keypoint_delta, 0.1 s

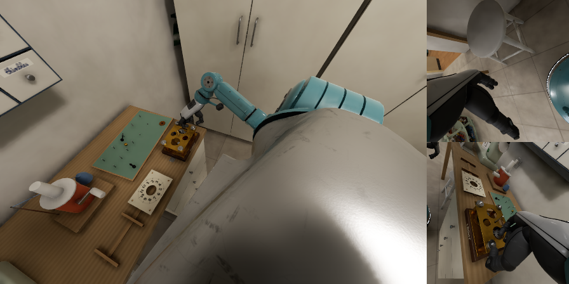R -98 512 434, 0 100 0, -94 0 -34, 20, tips 16 23 107, 17 71 108, 6 43 74. L -203 753 -303, 58 77 -27, 81 -51 28, 96, tips 15 12 123, 21 -106 124, 4 -106 125. Base. Camera 1364, 0 83 56, 100 0 0

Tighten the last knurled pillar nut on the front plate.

R500500500505500502496501499t500500500i500500500m500500499 L500500500 B500500500
